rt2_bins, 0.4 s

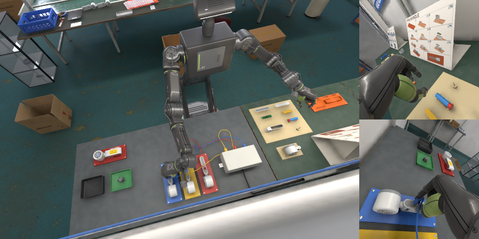R 630 -401 82, 14 -10 -98, -29 -95 5, 0, tips 10 36 124, 16 56 126, 7 45 63, -10 43 55, -22 42 50. L 452 494 160, 28 17 -95, -47 -83 -29, 16, tips 15 -25 124, 15 -69 125, 6 -43 74, -10 -40 66, -21 -39 60. Base. Camera 823 -314 1043, -49 6 -87, 24 97 -7

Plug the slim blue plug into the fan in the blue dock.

0 128 127 127 136 127 127 255 128 128 128 128 128 128 128 128 128 128 128 128 128 128 128 128 128 128 128 128 128 213 128 128 128 128 128 128 128 128 128 128 128 128 128 128 128 128 128 128
